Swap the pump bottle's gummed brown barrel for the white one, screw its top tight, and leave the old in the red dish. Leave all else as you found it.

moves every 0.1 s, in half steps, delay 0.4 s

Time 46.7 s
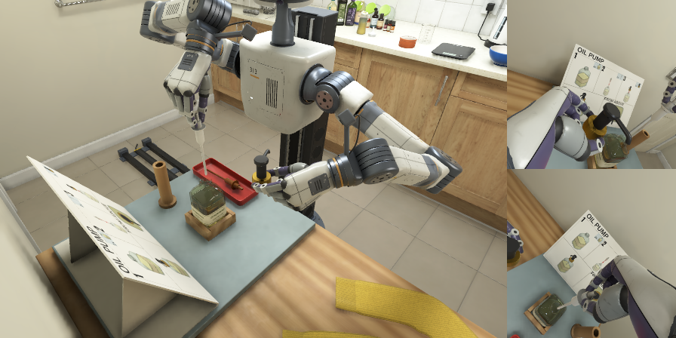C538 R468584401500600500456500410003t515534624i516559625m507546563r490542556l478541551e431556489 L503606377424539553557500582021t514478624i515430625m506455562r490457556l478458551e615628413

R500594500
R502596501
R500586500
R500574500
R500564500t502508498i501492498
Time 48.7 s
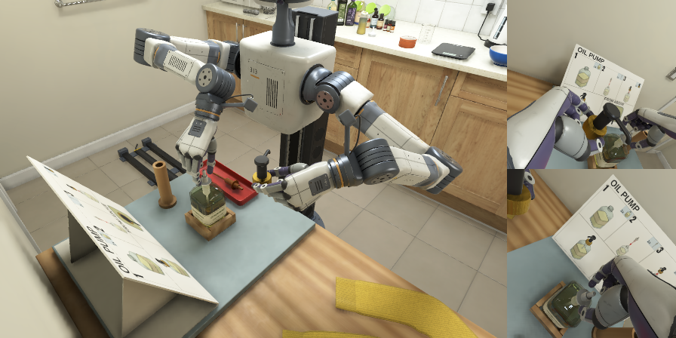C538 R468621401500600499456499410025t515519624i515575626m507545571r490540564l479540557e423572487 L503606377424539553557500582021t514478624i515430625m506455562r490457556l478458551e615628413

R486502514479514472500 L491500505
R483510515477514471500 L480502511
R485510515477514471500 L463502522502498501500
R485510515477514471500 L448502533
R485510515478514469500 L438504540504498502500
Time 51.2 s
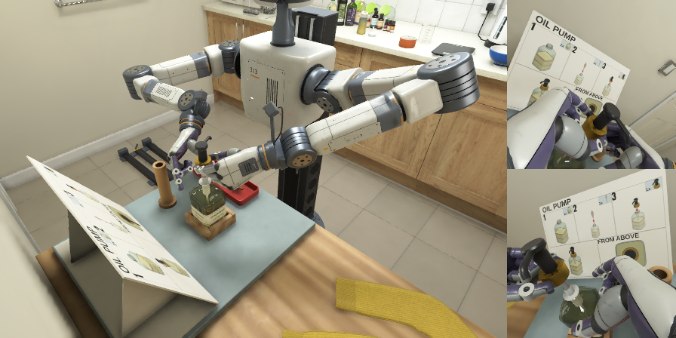C538 R462629407552558437423500436059t515496624i515598626m507543574r490540566l479540559e399609513 L469612400422535553556498583021t514478624i515430625m506455562r490457556l478458551e595564402

R504518495t500504500i500498500m499500500r500500499l500499500 L498538499498504499500
R506524492t500498500i500502499r500500501 L498544499
R508528490i500504499m500500501r500500501 L500542500
R509530493 L500534500
R509530493497500501500 L500526500
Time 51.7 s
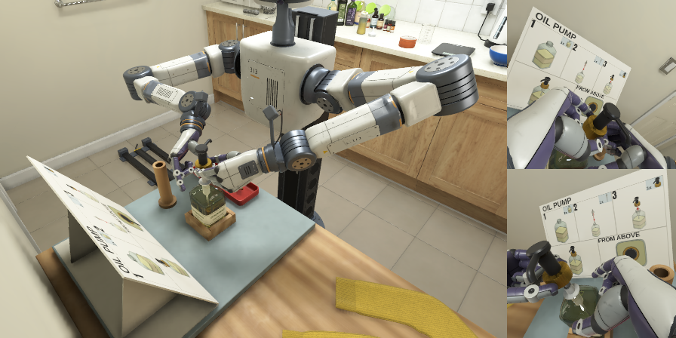C538 R462630406552558437423500436052t515501625i515593626m507544573r490540565l478540559e400610512 L469615400423536553556498583021t514478624i515430625m506455562r490457556l478458551e594565401

R509532493i500499500 L500518500t503484496i502515496
R509528493t500504500i500495500 L500510500t501492499i501507499
R507520494 Lt500501500i500499500
R503512497t500504500i500495500 L500500500t499502500i500498500
Rt500504500i500495500 Lt500504500i500496500
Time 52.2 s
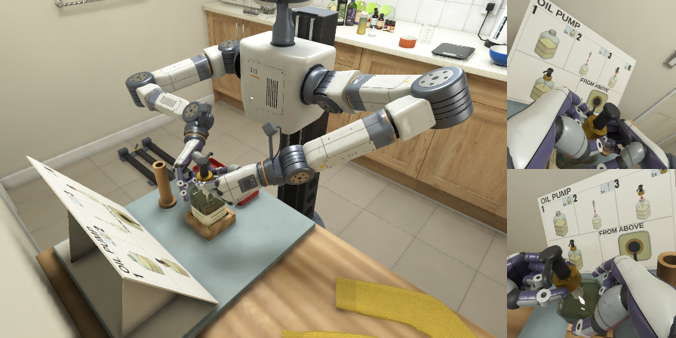C538 R464637404551558437423499436057t515498625i515596625m506543574r490540566l478539559e401615510 L469624400424536554557499582021t514478624i515430625m506455562r490457556l478458551e592570397

Rt500504500i500495500 Lt500511500i500488500m500501503r500501502l500501502
Rt500504500i500495500 Lt500512500i500488500m500502507r500501503l500501503
Rt499500500i500499500 L506496496t500508500m500501508r500502507l501502506
Rt500507500i500492500m500500499r500500499l501501499 L514492493t501502500m500501507l500500504
Rt501514500i501485500m500500497r500500497l501501497 L524482484m500500505r500501503l500500502
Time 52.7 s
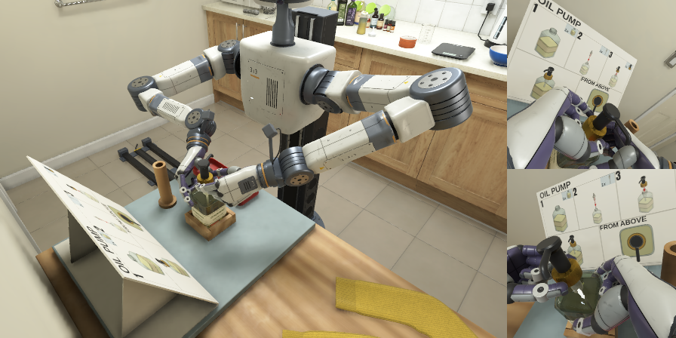C538 R465641403551558437423499436048t515503625i515589625m506543574r490540566l478539559e403618509 L469625400424536554557499582026t514482624i515426625m506455562r490457556l478458551e591570397

Rt501518499i501482499 L533470477r500500502l500500502
Rt501517500m500500497r500500497 L539458473r500500502
Rt501519499i501481499m500500497r500500497l500500498 L539448473m500500501
Rm500500497l500500498 L533452477r500500502l501500502
Rt501518499m500500497r500500497l500501498 L525460482r500500502
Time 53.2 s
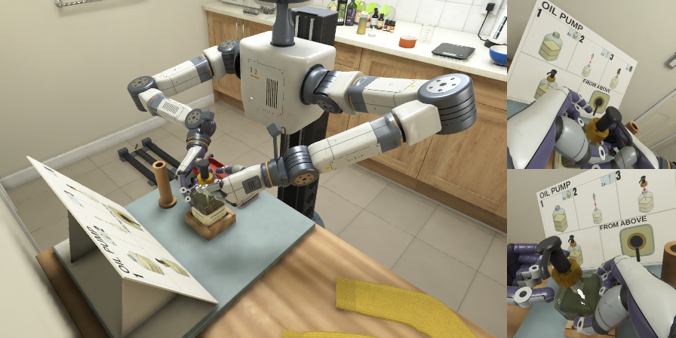C538 R465641403551558437423499436046t515505624i515587625m506544572r490540564l479540558e403618509 L472622398424536554557498582040t515491624i515415625m506457573r490460562l478460556e596574398

Rm500500497r500500497l501501498 L515476491
L506488496l500501501
Rm500500497r500501497l500501498
hold
hold
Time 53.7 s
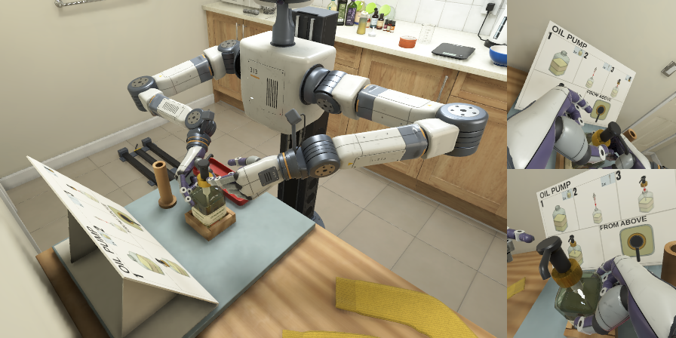C538 R465641403552558437423499436045t515505624i515587625m506544567r490540560l479540554e403618509 L480611392423536554557499582040t515491624i515415625m506457574r490460566l479460559e611592404

Rm500501498r499501499l500501498
Lt500503501i501497501m500500506r500500501
Lt500510501i503489501m499494524r500501515l501502506
Rr500501499 Lt500516500i505486501m498470545r499488541l501498528
Lt500517498i505486499m496446543r497452553l497473546
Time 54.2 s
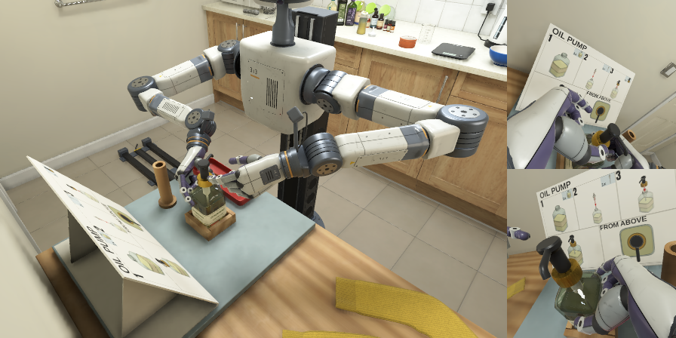C538 R465641403551558437423499436045t515505624i515587625m506544564r490541557l478541552e403618509 L481611392424536554557499582040t515491624i515415625m506457574r490460566l478461560e612593404

Lt500512498i504489498m497450526r497440540l493440538
Lm502469507r499451515l493438515
Lm501483500r500474500l496463498
Lr501487498l499487494
Ll500494497
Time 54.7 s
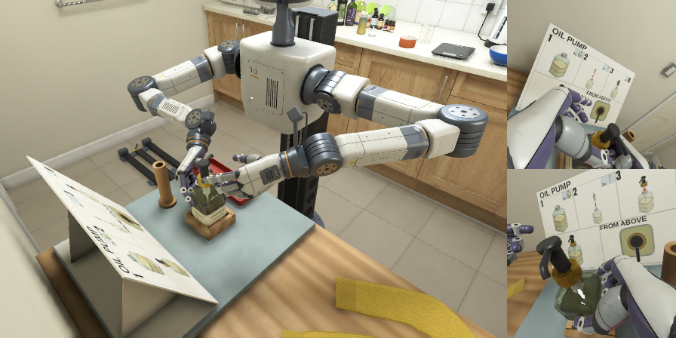C538 R465641403551558437423499436045t515505624i515587625m506545563r490542556l478542550e403618509 L481611392424536554557499582084t515508624i520399626m502420623r488435617l477451599e612593404

hold
Lr500499500l500498499
Ll500499500
hold
hold
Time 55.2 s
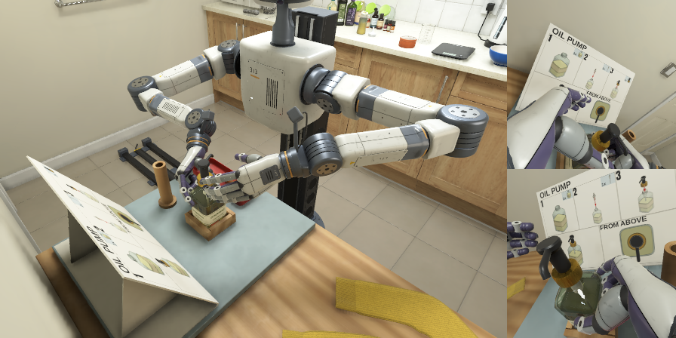C538 R465641403551558437423499436045t515505624i515587625m506545563r490542556l478542550e403618509 L481611392424536554557499582096t515512623i521394624m504394625r488394622l472397603e612593404

hold
hold
L494496504493504495500t500496501i500503501m500503500r500502500l500502501
L488490508486508488500t500484501i500516501m500513500r500512500l500510505
L480482511479512478500t500484501l500510505
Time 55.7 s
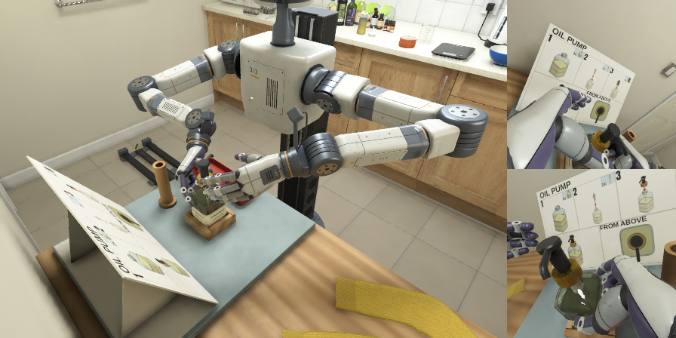C538 R465641403551558437423499436045t515505624i515587625m506545563r490542556l478542550e403618509 L481611392424536554557499582096t515512623i521394624m504394625r488393622l472397603e612593404

L475478514475516472500t500487500i500512500m500512500r500512500l500511504
L472478516472518469500t500489500i500511500m500512500r500512500l500511502
L472478516470520468500t500493500i500511500m500512500r500512500l500507501
L473478517470520468500t500493500i500505500m500511500r500512500l500505500
L473478517470518468500t500495500i500504500m500505500r500505500l500503500
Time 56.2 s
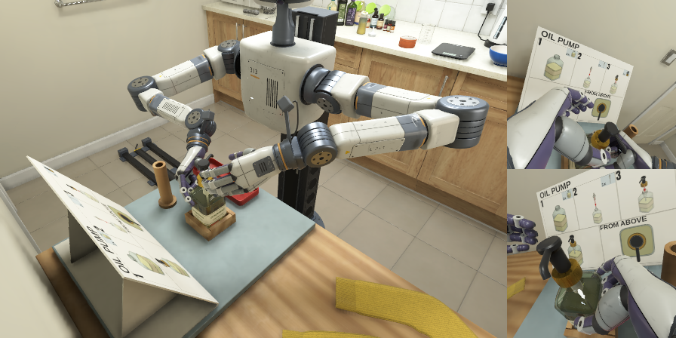C538 R465641403551558437423499436045t515505624i515587625m506545563r490542556l478542550e403618509 L478609393431549554562501578075t515497624i521409625m504406625r488404622l472407608e609586403

L471482518469518470500m500503500r500504500
L468484519471520471500i500504500m500501500
L468492519472520469500i500501500
L467498521470518468500t500495500i500503500m500502500
L467506523469518470500t500499500i500499500m500501500
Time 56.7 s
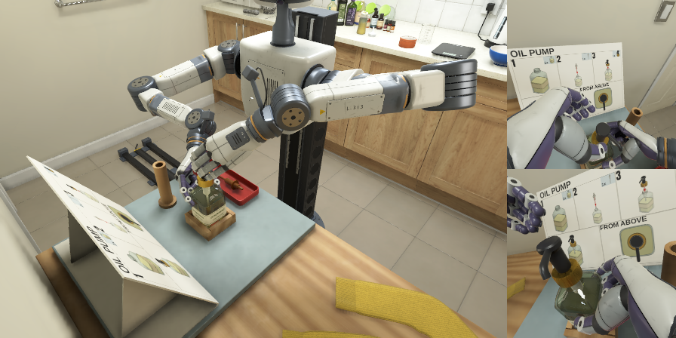C538 R465641403551558437423499436045t515505624i515587625m506545563r490542556l478542550e403618509 L472604397459579546575501566052t515487624i521419625m504420625r488419622l472418609e595565401

L467512523469518470500i500499500
L467514523470520468500t500502500m500499500e416468509
L467516523472518469500e421488498
L473514519478516476500e434502492
L481510514483512484500e452504495
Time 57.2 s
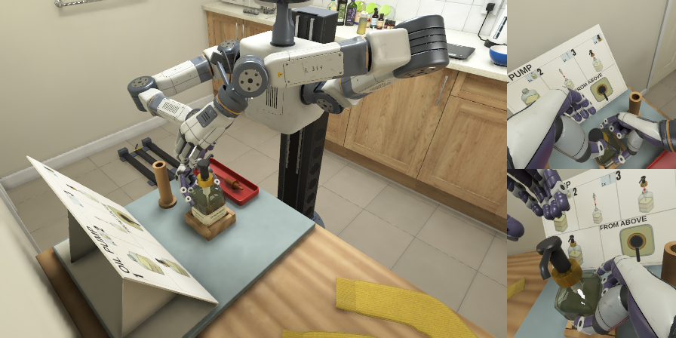C538 R465641403551558437423499436045t515505624i515587625m506545563r490542556l478542550e403618509 L465604402489596527584495553046t515483624i521422626m504422625r488420622l472418609e576548404

L490506509490506492500e476504496
L497502503
hold
hold
L501514498e498514488
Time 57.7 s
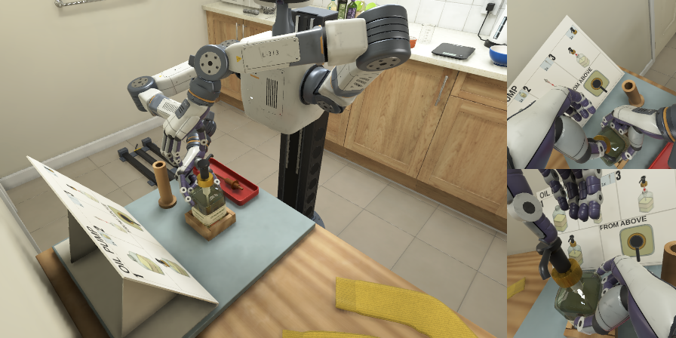C538 R465641403551558437423499436045t515505624i515587625m506545563r490542556l478542550e403618509 L459608406512599507589486544049t515485624i521421625m504421625r488421622l472418609e558544405

L501528498e496528477
L501536498e496536472
L503534499e499534476
L517524501e514526482
L534508497
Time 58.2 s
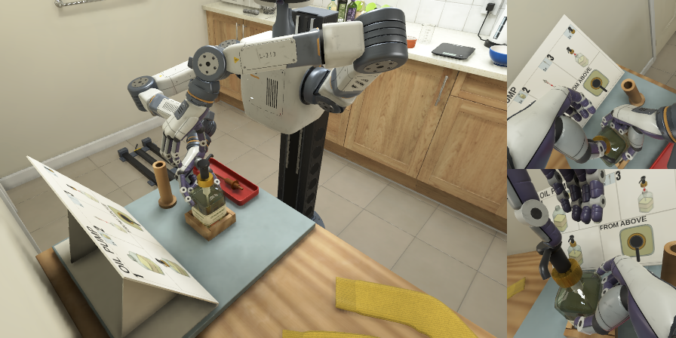C538 R465641403551558437423499436045t515505624i515587625m506545563r490542556l478542550e403618509 L459610406513599507589486544049t515485624i521421625m504421625r488421622l472418609e557545404

Rt502518500r500501500 L547500480
L551500460
L533502440t499502500
L507502429t498502500
R500500500 L473504435
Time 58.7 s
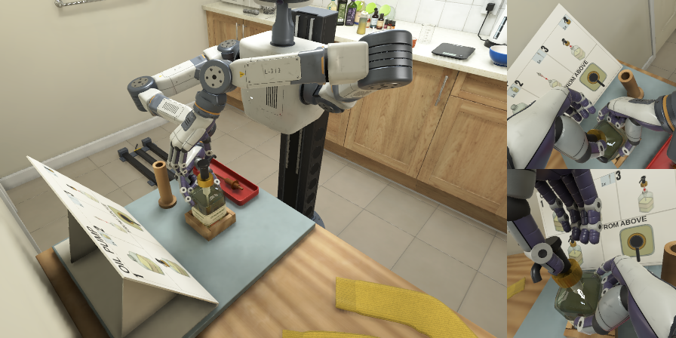C538 R465641403551558437423499436045t515505624i515587625m506545563r490542556l478542550e403618509 L463615405513599507589486544048t516484624i521421625m504421625r488421622l472418609e559552399

L446502452t497501500
L431502483
L428500512e429494503
L444500542t499497500e442488509
Rt500518499 L464500561e462482515
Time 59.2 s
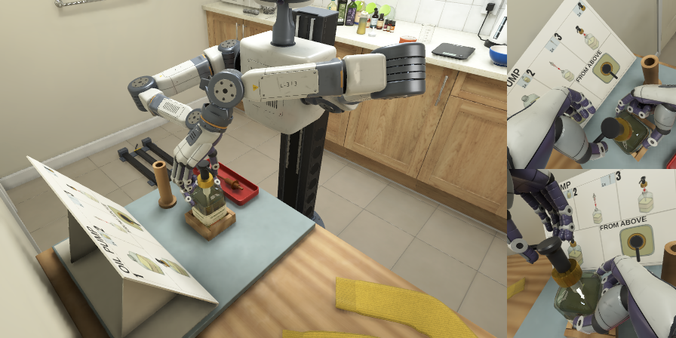C538 R465641403551558437423499437045t516505625i515587625m506545563r490543556l478542550e403618509 L466616390513599507589485544051t516487625i521421625m504421625r488421622l472418609e565556396

L497500570t502496500e489478515
L527500567t503497500e517482511
L555500546t503498500e543488505
L567502521t503500500e561500499
L570502488t503502500e568512493
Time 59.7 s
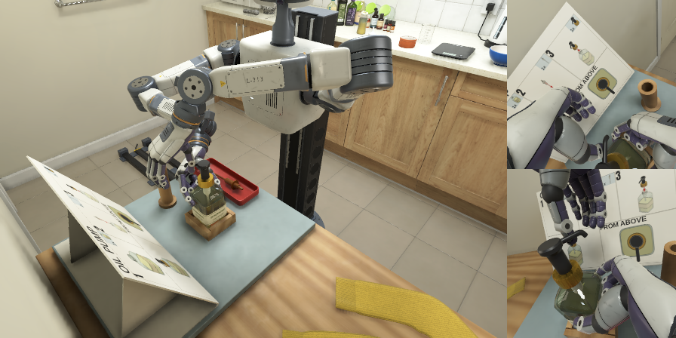C538 R465641404551558437423499437046t516505625i515587625m506545563r490543556l478542550e403618509 L452616398513599507589485543050t512486624i521421625m504421625r488421622l472418609e551554398

L559502462t501503500e563524489
L534502438t500504500
L507504429t498504500
L475502436
L449500451t497502500
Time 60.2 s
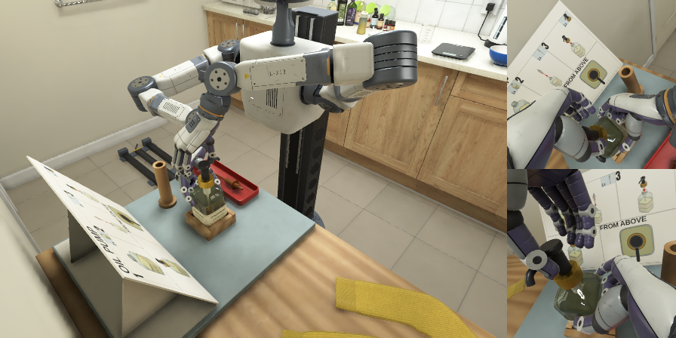C538 R465641403551558437423499437046t515505625i515586625m506545563r490543556l478542550e403618509 L466616403513599506589486544046t517482624i521421625m504421625r488421622l472418609e562552398

Rt499519499 L432500481t497500500
L430500508t497499500
L443500539t498497500
L463500558t500496500
L493500571t501495500e487482512
